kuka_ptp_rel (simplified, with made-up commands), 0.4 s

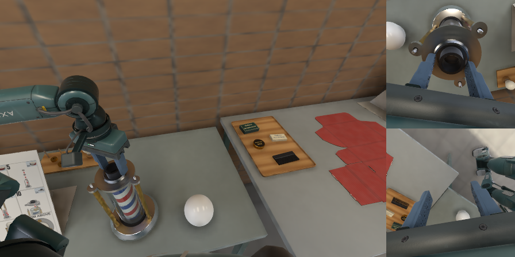R joints -1 140 5 125 -45 66 123, 330 -310 431, -1 0 -100, -100 9 1, 64. L joints 85 88 -89 136 -93 87 52, 297 330 287, 1 0 -100, -8 100 0, 50. Torso joints 454. Base. Head 22 41. Camera 107 32 670, 70 28 -66, 38 -93 0

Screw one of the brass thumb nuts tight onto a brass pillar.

L: PTP_REL {A1 2.24, A2 0.14, A3 3.13, A4 0.21, A5 3.92, A6 3.66, A7 0.05}
